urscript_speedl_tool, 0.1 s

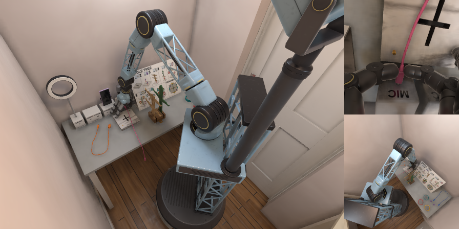R -286 1066 991, -12 99 -1, -72 -9 -68, 7, tips 0 -17 157, 30 95 176, 0 13 160, -30 102 174. Camera 1902, 5 74 67, 100 -7 0

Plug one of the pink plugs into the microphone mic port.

speedl(in_tool([-0.018, 0.000, 0.001, -0.07, -0.02, -0.13]), a=5)
rq_move(255)
set_thumb([0.000, 0.000, 0.000])
set_index([0.000, 0.000, 0.000])
set_middle([0.000, 0.000, 0.000])
set_ring([0.000, 0.000, 0.000])
